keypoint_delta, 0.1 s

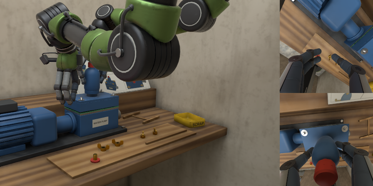R -170 169 1027, 1 100 0, 73 0 68, 49, tips 0 -36 145, 12 30 147, -12 29 147. L -207 196 830, 1 100 0, 20 0 98, 26, tips 0 22 145, 12 -21 147, -12 -21 147. Base. Camera 375, 1 21 98, 100 -3 0

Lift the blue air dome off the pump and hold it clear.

R500475501510500509488501489t500526493i500478494m500478494 L501499499501501505499501496t500500500i500500500m500500500 B500500500
